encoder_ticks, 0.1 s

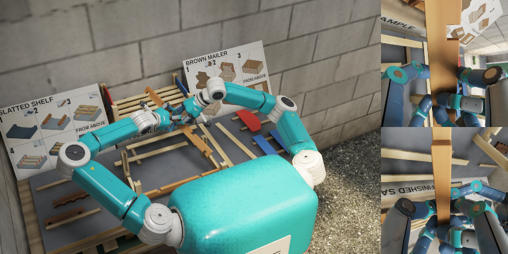R joints 84 38 -45 99 81 -72 11, 507 15 227, 31 63 -71, 27 65 70, 15, tips 0 -15 122, 13 0 123, 0 13 122, -15 0 123. L joints 108 61 -89 111 -97 22 52, 523 25 236, 46 -74 -49, 56 -18 81, 39, tips 0 25 122, 28 0 122, 0 -27 122, -26 0 122. Torso joints 345. Base. Camera -669 468 1293, 69 -30 -66, -41 -91 -2
3002,2476,1542,3180,2970,1226,2168,15,0,-15,122,13,0,123,0,13,122,-15,0,123,3277,2747,1033,3316,948,2296,2645,39,0,25,122,28,0,122,0,-27,122,-26,0,122,345,0,0,2048

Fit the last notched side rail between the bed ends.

3002,2477,1542,3180,2970,1226,2168,1,0,5,109,-18,0,100,0,-14,102,15,0,102,3277,2747,1033,3316,950,2296,2643,25,0,13,117,9,0,115,2,-9,115,-9,0,115,345,0,0,2048
